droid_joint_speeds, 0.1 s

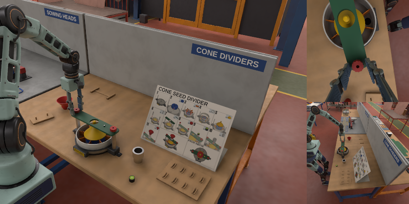R joints -46 35 -25 102 19 48 100, 472 222 1010, 0 0 -100, -100 -3 0, 44. Torso joints 450. Base. Camera -215 -677 1714, 72 46 -52, 56 -83 5

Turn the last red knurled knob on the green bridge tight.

[0.36, -0.08, 0.49, 0.01, -0.40, -0.07, -1.74, 0.68, 0.000, 0.000, 0.000, 0.00]
